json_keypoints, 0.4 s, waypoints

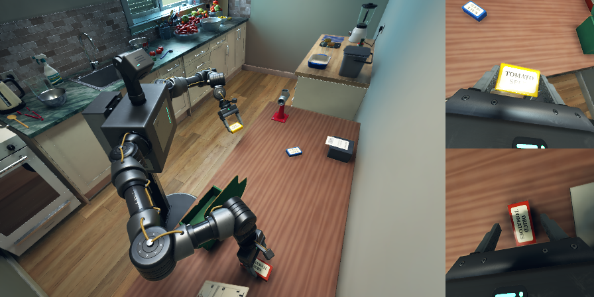R 552 -505 72, 33 -18 -93, -49 -87 0, 83. L 469 189 147, 44 -52 -73, -77 -64 0, 81. Base. Camera 461 -764 883, -6 72 -69, 100 4 -4
{"right": {"points": [513.1, -482.9, 183.6, 577.4, -459.9, 72.3, 527.2, -549.8, 72.3]}, "left": {"points": [416.1, 252.4, 234.4, 430.2, 156.9, 146.9, 507.7, 222.0, 147.0]}, "base": [0.0, 0.0, 0.000]}

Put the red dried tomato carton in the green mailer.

{"right": {"points": [512.6, -482.6, 132.3, 577.3, -459.5, 21.3, 527.1, -549.4, 21.0]}, "left": {"points": [416.1, 252.3, 234.7, 431.1, 157.5, 147.3, 507.0, 221.2, 147.3]}}
